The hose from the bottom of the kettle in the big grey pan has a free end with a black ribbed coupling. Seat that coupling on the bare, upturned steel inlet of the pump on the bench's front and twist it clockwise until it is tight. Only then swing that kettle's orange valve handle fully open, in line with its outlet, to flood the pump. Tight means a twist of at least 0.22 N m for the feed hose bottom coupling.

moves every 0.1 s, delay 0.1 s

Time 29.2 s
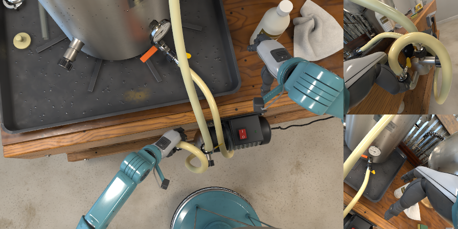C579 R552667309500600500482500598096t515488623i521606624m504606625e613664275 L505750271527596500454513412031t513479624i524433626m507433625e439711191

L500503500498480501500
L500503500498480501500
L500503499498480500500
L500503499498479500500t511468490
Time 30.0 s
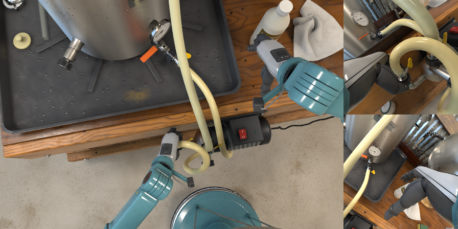C579 R552667309500600500482500598096t515488623i521606624m504606625e613664275 L505750271522597510508509401030t511479624i525434625m507433625e454724185

L501502499499479500500
L501502499499479500500t516468490
L502502499499479500500
L502502500499479500500
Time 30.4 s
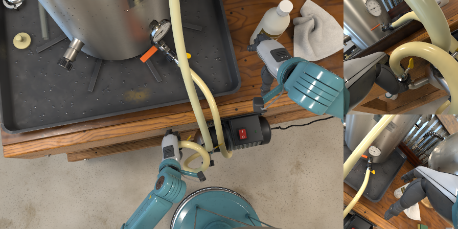C579 R552667309500600500482500598096t515488623i521606624m504606625e613664275 L505750271519597515536508407030t510479624i525434625m507433625e464730185

L502502500499480500500
L501502500499482500500t518467489
L502502500500486500500e517504504
L503501500500489500500
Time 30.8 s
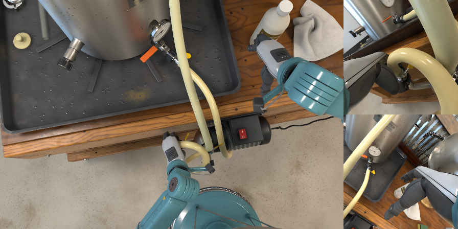C579 R552667309500600500482500598096t515488623i521606624m504606625e613664275 L504750271514597519558507419030t511479624i525434625m507433624e473732186

L503500500500492499500
Lt519467489i496518494m498514495
Lt507467490i497519494m498516494
hold
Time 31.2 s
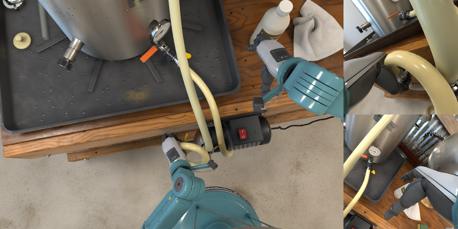C579 R552667309500600500482500598096t515488623i521606624m504606625e613664275 L504750271513597520564508423030t511479624i525434626m507433625e475733186

hold
hold
L501501500
hold
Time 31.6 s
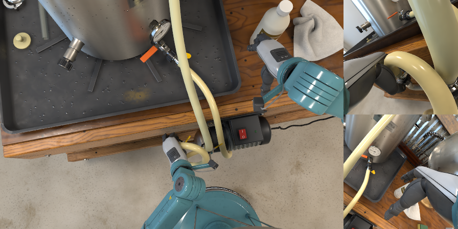C579 R552667309500600500482500598096t515488623i521606624m504606625e613664275 L505750271513597520564507423026t503476622i527435626m505433625e475733186

hold
hold
Lt514469491i494519494m500518494
hold
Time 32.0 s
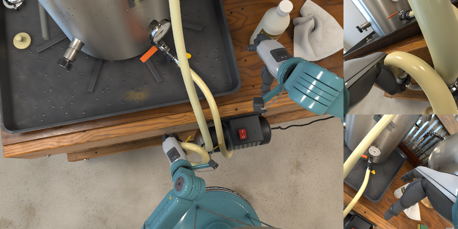C579 R552667309500600500482500598096t515488623i521606624m504606625e613664275 L505750271513597520564507423026t502476622i527435626m505433625e475733186

hold
hold
hold
hold
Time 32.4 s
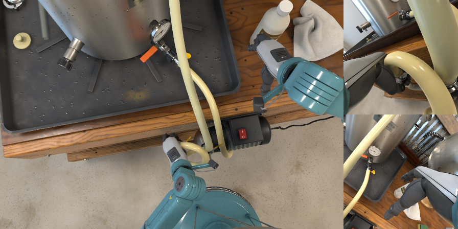C579 R552667309500600500482500598096t515488623i521606624m504606625e613664275 L505750271513597520564507424025t501475622i527435626m506433626e475733186

hold
L501501500500494500500
L501501499500489500500
L501501499499488500500
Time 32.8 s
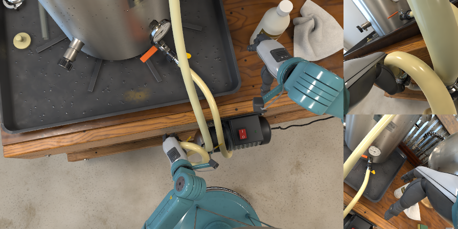C579 R552667309500600500482500598096t515488623i521606624m504606625e613664275 L505750271512597521568507427025t500474622i527436626m506433626e478733187

L501501499499490500500t517469491i494520493m499520492
L501501499500493500500
hold
L500501499
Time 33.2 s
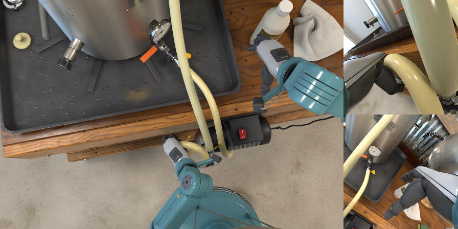C579 R552667309500600500482500598096t515488623i521606624m504606625e613664275 L505750271509597522575508434024t498474621i526436626m506433626e481734188

hold
hold
hold
L500502499499502499500
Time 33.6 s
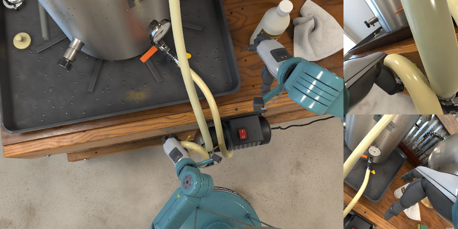C579 R552667309500600500482500598096t515488623i521606624m504606625e613664275 L505750271509597522575507434024t498474621i526436626m506433626e481734188

L500502499499506499500
L500502499498510499500
L499502500498514499500
L499502500498515499500e478495498
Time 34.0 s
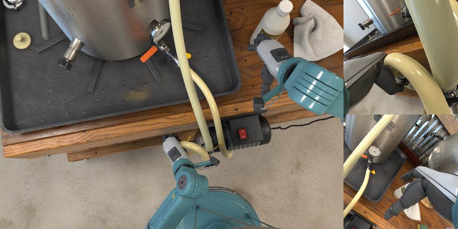C579 R552667309500600500482500598096t515488623i521606624m504606625e613664275 L505750271514597518564505423024t499474621i526435627m505433626e476733187

L499502500499516499500
L499502500500516500500
L500501500500516500500
L500501500500516500500
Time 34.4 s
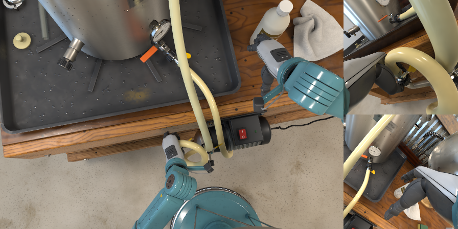C579 R552667309500600500482500598096t515488623i521606624m504606625e613664275 L505751271518598513544504410025t499474622i526435627m505433626e467730186

L500501500500516500500
L500501500500516500500
L500501500500517499500
L500499500500517499500
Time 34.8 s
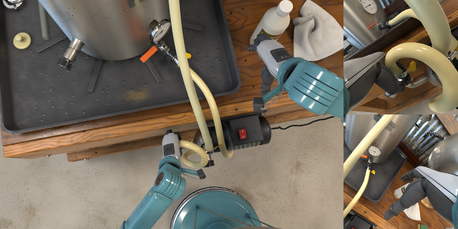C579 R552667309500600500482500598096t515488623i521606624m504606625e613664275 L505751271520598507521503402025t501475622i526435627m505434626e459727187

L500496500501516499500
L501494500501513500500t514468490i495522492
L501493500501510500500
L501493500501506499500t511468490m500519493
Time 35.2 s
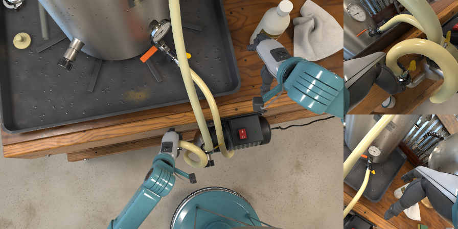C579 R552667309500600500482500598096t515488623i521606624m504606625e613664275 L505750271521598503501503400026t503475623i526434627m505434626e453723188

hold
hold
hold
L500499499500500500500
Lt510468490m501519492
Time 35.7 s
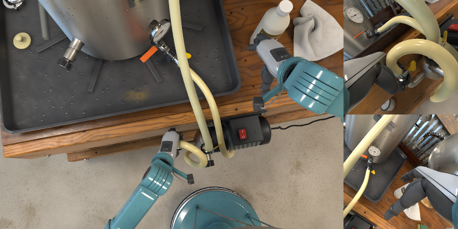C579 R552667309500600500482500598096t515488623i521606624m504606625e613664275 L505750271522598503499503400026t502475623i526434627m505434627e452722188

L500499499
hold
L500500500
hold
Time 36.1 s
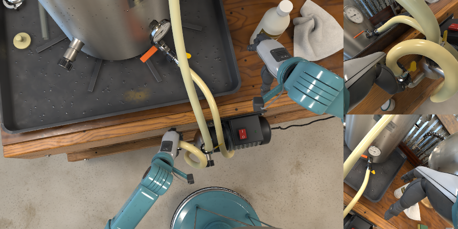C579 R552667309500600500482500598096t515488623i521606624m504606625e613664275 L505750271522598503499503400025t501475622i526435627m507434627e452722188

Lt510469491i495521493
hold
L500500500
hold
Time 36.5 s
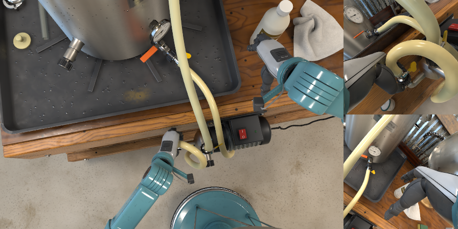C579 R552667309500600500482500598096t515488623i521606624m504606625e613664275 L505751271522598503499503400025t500475622i526436627m507434627e452723188

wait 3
Lt507482496i497511497m499511496
Lt501498500i500501500m500501500
Lt500501500i500499500m500499500
Lt500502500i499498500m500499500
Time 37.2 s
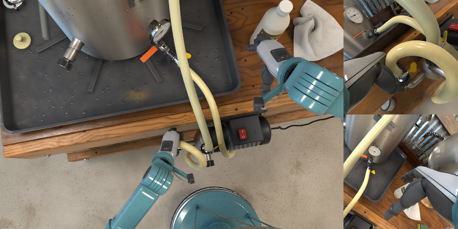C579 R552667309500600500482500598096t515488623i521606624m504606625e613664275 L505750271522598503499503400026t499476622i527435627m506433627e452723188

Lt501502500m500498500
Lt501503500i499498499m500498499
Lt507507501i500490499m500493499
Lt513510502i500487498m500492499
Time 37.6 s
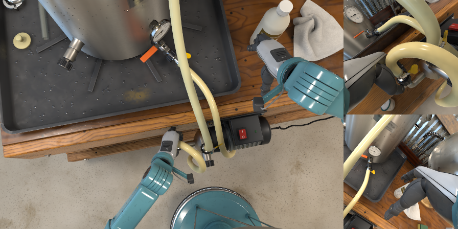C579 R552667309500600500482500598096t515488623i521606624m504606625e613664275 L505751271522598502499503400033t500479622i526431627m507430626e452723188

Lt513506502i498490498m500493499
Lt509500501i498497499m500494499
Lt505497500i498502500m500494499
Lm500493500
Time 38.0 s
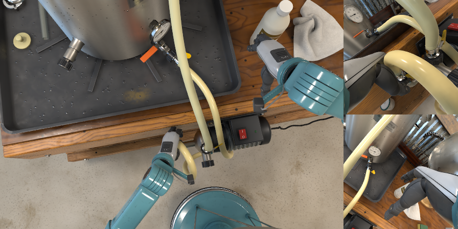C579 R552667309500600500482500598096t515488623i521606624m504606625e613664275 L505751271522598502499503400045t512484624i524422625m506428625e452723187

L499497502502499500500t502499500
L500495501505497499500m500492500
L500494500507494499500m500493500
L500497500507490499500
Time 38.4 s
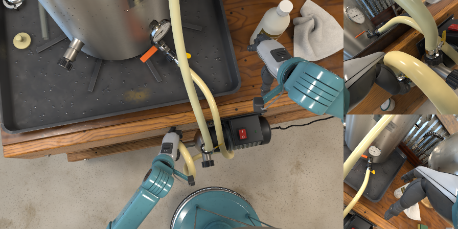C579 R552667309500600500482500598096t515488623i521606624m504606625e613664275 L505750270523597507502507400044t515483624i524424625m507424625e453724184

L499500500506488499500
L499501499503488500500
L500500499501490500500m499500501
L501500500500493500500m500503500
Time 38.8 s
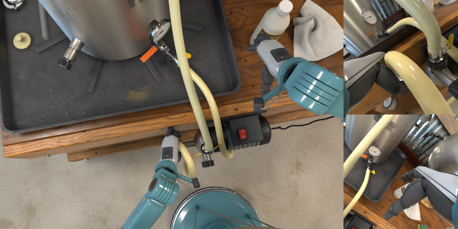C579 R552667309500600500482500598096t515488623i521606624m504606625e613664275 L505750270521596517518514403046t515483624i524424625m507419625e459727180

L501500500500496500500m500504500
Lm500504500
hold
hold
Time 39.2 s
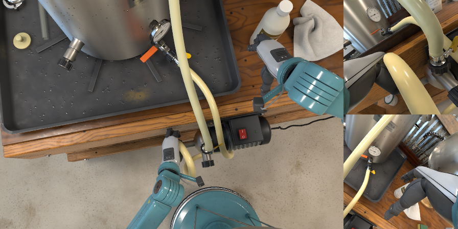C579 R552667309500600500482500598096t515488623i521606624m504606625e613664275 L505750270521596519524514404044t515483624i524424625m506423625e461728180

hold
Lt500499500i500502500m500502500
Lt500496500i500505500m500505500
hold
Lt500496500i500505500m500505500
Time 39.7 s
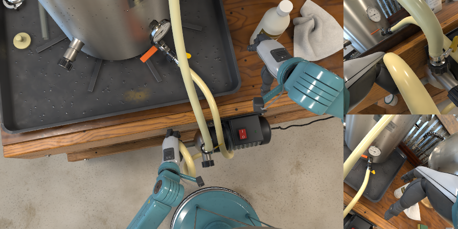C579 R552667309500600500482500598096t515488623i521606624m504606625e613664275 L505750270520596519523514404038t515480624i524428625m506428625e461728180

Lt500501500i500505500m500505500
Li500505500m500501500
Lt501492499i500503499m500504499
Lt502479496i499508498m500508497
Lt503469491i498514495m500514494
L500500500500503500500i498515496m500515494
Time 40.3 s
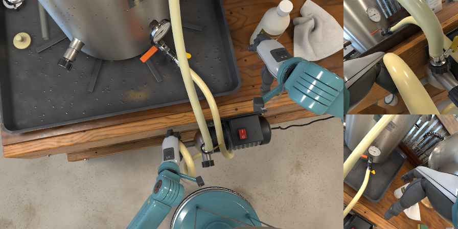C579 R552667309500600500482500598096t515488623i521606624m504606625e613664275 L505750270520596519523514404032t515478624i524431625m506430625e461728180

L499500500500507500500t502470491i498517495m499516494
L499500500500512500500i498516496
L499500501500516500500
L499500501500519500500
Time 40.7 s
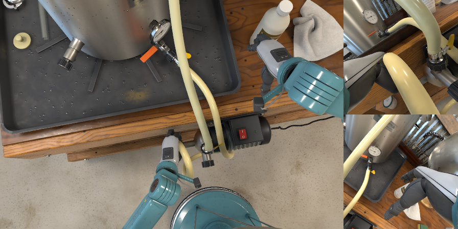C579 R552667309500600500482500598096t515488623i521606624m504606625e613664275 L505750270523596516511514402031t515477624i524431625m506431625e455725181

L499500501500519500500
L499500501500519500500
L499500501500519500500
L499500501500520500500
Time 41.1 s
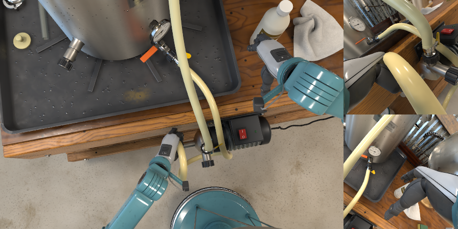C579 R552667309500600500482500598096t515488623i521606624m504606625e613664275 L505750271526596509483513402031t515478624i524432625m506431625e445717185

L500500501500520500500
L499500501500519500500
L499500501500519501500
L500500502499519501500
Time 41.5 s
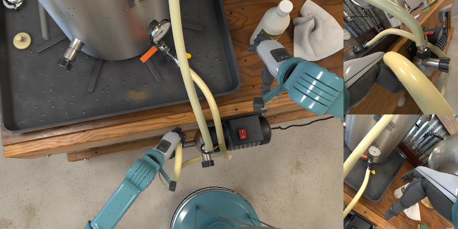C579 R552667309500600500482500598096t515488623i521606624m504606625e613664275 L505750271527596501457513411031t516478624i524432625m506431625e439711191

L500500502499519501500
L500500502500519500500
L500500502500519500500
L500500502499519501500
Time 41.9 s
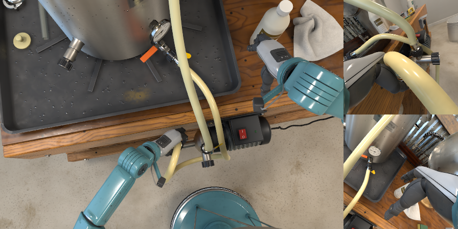C579 R552667309500600500482500598096t515488623i521606624m504606625e613664275 L505750271526596493434512426031t516478624i524432625m505432625e438707197

L500500502499519501500t500469490m500514495
L500500502499520501500
L500500502500520501500
L501500502500519501500
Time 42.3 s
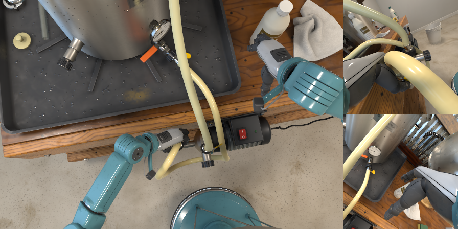C579 R552667309500600500482500598096t515488623i521606624m504606625e613664275 L505750271522596485416511447031t516478624i524432625m506432625e441707205

L501500502500519501500
L501500502500519502500
L501500502500519502500
L501500502500520502500
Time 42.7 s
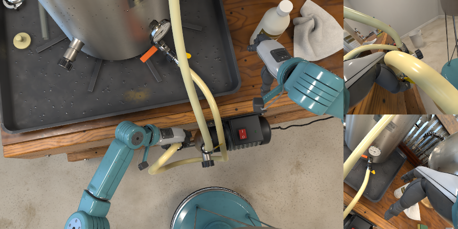C579 R552667309500600500482500598096t515488623i521606624m504606625e613664275 L505750271516597480405510472031t516478624i524432625m506432625e446706213

L501500502500520502500
L501500502500519502500t499469489
L501500502500519502500
L501500502500519502500
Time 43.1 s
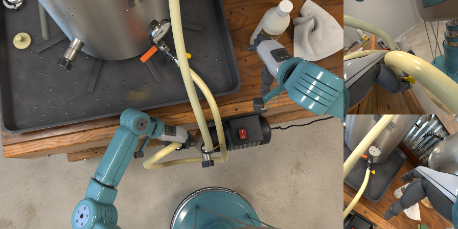C579 R552667309500600500482500598096t515488623i521606624m504606625e613664275 L505750271509597476400509499031t516478624i524432625m506432625e451704222

L501500502500520502500
L501500502500520502500
L502500502501520502500
L502500502501519501500
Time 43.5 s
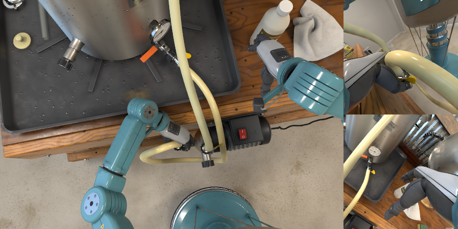C579 R552667309500600500482500598096t515488623i521606624m504606625e613664275 L505750271501597474404508527031t516478624i524432625m506432625e458701229

L502500502501519501500
L502500502501520502500t498469490m500513496
L502500502501520501500
L502500502501520501500e516489515
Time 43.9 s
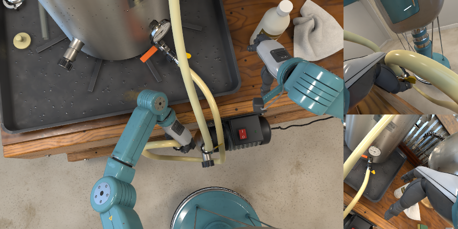C579 R552667309500600500482500598096t515488623i521606624m504606625e613664275 L505750271494597475415508553031t516478624i524432625m506432625e465699235

L502501501501520501500e514486515
L502501501501520501500e513485514
L502500501501519500500e512486513
L502500501502519500500e511486512
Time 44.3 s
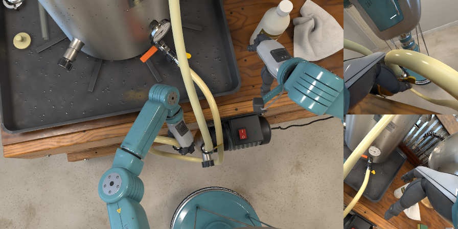C579 R552667309500600500482500598096t515488623i521606624m504606625e613664275 L505750270488597478433508574031t516478624i524432625m506432625e469693240

L502500501502520499500e510485511
L502500501502520498500e510486510
L502500501502520498500e510488509
L502500501501520498500t497469489e510489508
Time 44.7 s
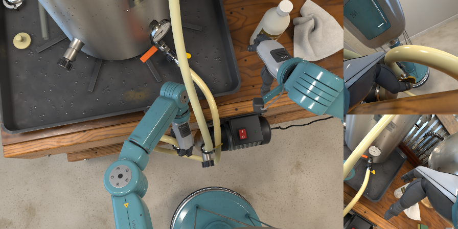C579 R552667309500600500482500598096t515488623i521606624m504606625e613664275 L505750270485597483456508589031t516478624i524432625m506432625e473688244

L502501501501520498500
L502501501500520498500e511491506
L502500501500520497500
L502500501499520497500
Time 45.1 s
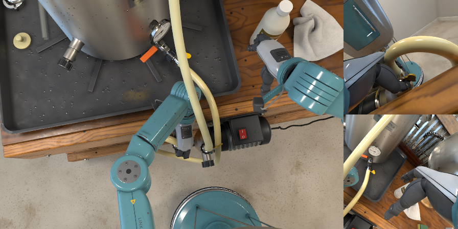C579 R552667309500600500482500598096t515488623i521606624m504606625e613664275 L505750271484598487482510598031t518478624i524431625m506432625e477684247

L501500501498520497500t493469489e512495504
L501500501498519498500
L501500501498518498500t489469489e512492505
L501500501497516498500
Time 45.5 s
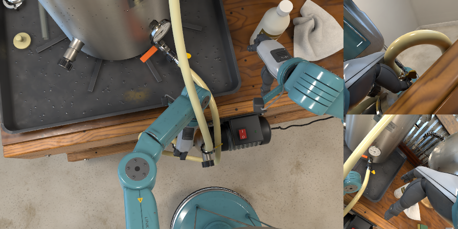C579 R552667309500600500482500598096t515488623i521606624m504606625e613664275 L505750270484598490507511599030t522478624i524431625m505433625e480682248

L501500502496515498500
L500501502495513499500
L500500502495512499500
L499500502496511499500t491470489m501510496
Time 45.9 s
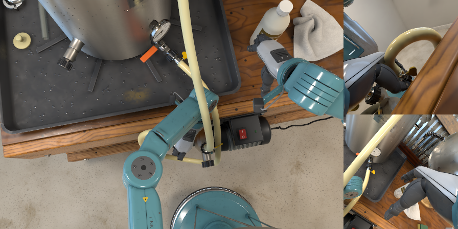C579 R552667309500600500482500598096t515488623i521606624m504606625e613664275 L506750270484598490524514596030t518478624i524431626m505434625e483682249

L499500502496509500500
L499500503496507500500
Lt490469489i499516495
L499500503
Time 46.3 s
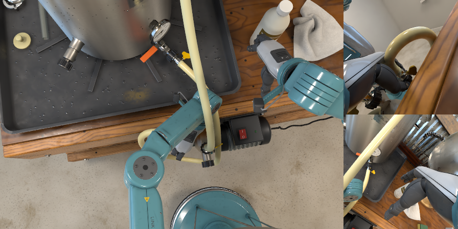C579 R552667308500600500482500598096t515488623i521606624m504606625e613664275 L506750270485598491532514594030t515478624i524431626m505434625e483681249

hold
hold
L499500503495506501500
L499500503493510502500
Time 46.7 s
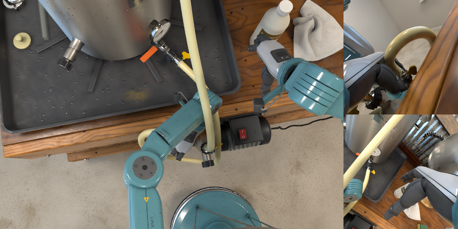C579 R552667309500600500482500598096t515488623i521606624m504606625e613664275 L506750270485598491532514594030t514478624i525431625m505434625e483681249

L499500503493512502500
L498500504493511502500t508471491m500511495e519498503
L498501505493510503500e520497502
L498501507494510503500t517479494i497518495m500513495e520499502
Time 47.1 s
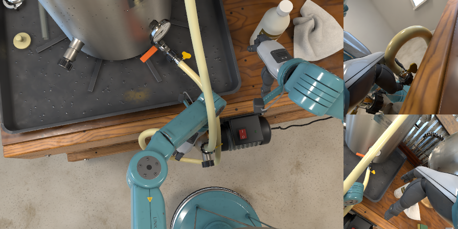C579 R552667308500600500482500598096t515488623i521606624m504606625e613664275 L506750269484598488544518588015t500465620i525432625m506438624e487680249

L497501507495508503500e517500501
L497501507496506503500
L496501507496505504500
hold
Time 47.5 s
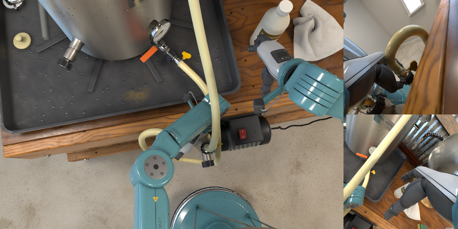C579 R552667308500600500482500598096t515488623i521606624m504606625e613664275 L507750269483598487551521584014t502465620i525432626m506440624e488679250

L496501507497502503500
hold
hold
hold
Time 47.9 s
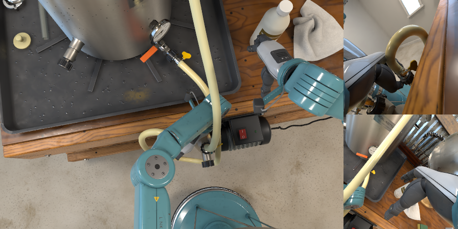C579 R552667308500600500482500598096t515488623i521606624m504606625e613664275 L507750269482597486551521583014t502465621i525432626m506440624e489680250

hold
L500501502500500500500
hold
hold
L499501503
